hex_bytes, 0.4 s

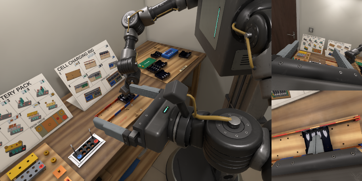R -134 717 831, -33 90 29, 66 0 75, 0. L -60 254 268, -85 7 53, 53 5 84, 110. Base. Camera 759, -6 63 77, 99 10 0

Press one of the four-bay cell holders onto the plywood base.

7D3801862800800800FF2800800800800800800000800800800
